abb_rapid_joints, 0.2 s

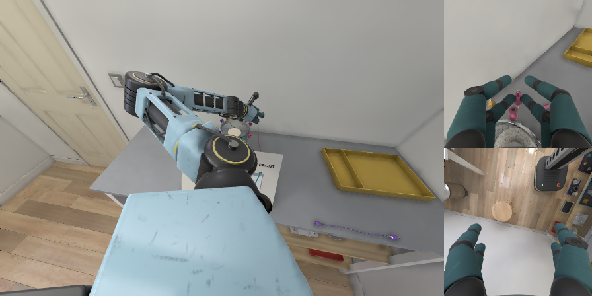R joints 17 134 -7 89 133 -103 -96, 328 -486 514, 0 0 -100, 0 100 0, 112, tips 19 -66 131, 19 66 131, -19 66 131, -19 -66 131. L joints 76 137 -104 112 -141 10 -43, 278 700 251, 69 50 -52, 51 -85 -14, 19, tips 19 18 131, 19 -18 131, -19 -12 133, -19 13 133. Torso joints 830. Base. Head 86 46. Camera 56 81 671, 5 69 -72, 100 -7 0
T_ROB_R: MoveAbsJ [17.4,134.4,-7.4,88.7,132.9,-103.0,-96.3], vmax, fine, tool0;
T_ROB_R: g_MoveTo 111.7;
T_ROB_R: Set_thumb [18.6,-65.8,131.2];
T_ROB_R: Set_index [18.6,65.7,131.2];
T_ROB_R: Set_middle [-18.6,65.7,131.2];
T_ROB_R: Set_ring [-18.6,-65.7,131.2];
T_ROB_L: MoveAbsJ [76.3,137.3,-103.9,112.5,-141.0,10.4,-43.3], vmax, fine, tool0;
T_ROB_L: g_MoveTo 19.1;
T_ROB_L: Set_thumb [18.6,17.7,130.9];
T_ROB_L: Set_index [18.6,-17.6,131.2];
T_ROB_L: Set_middle [-18.6,-12.0,132.8];
T_ROB_L: Set_ring [-18.6,12.7,132.8];
Set_torso [829.9];
Set_base [0.0,0.0,0.0];
Set_head [85.9,46.2];

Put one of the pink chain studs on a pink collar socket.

T_ROB_L: MoveAbsJ [75.9,136.3,-104.1,110.5,-140.7,9.3,-43.4], vmax, fine, tool0;
T_ROB_L: Set_index [18.6,-17.9,131.2];
T_ROB_L: Set_middle [-18.6,3.4,126.2];
T_ROB_L: Set_ring [-18.6,-4.3,125.8];
Set_base [0.0,-0.2,0.0];
Set_head [85.8,46.2];
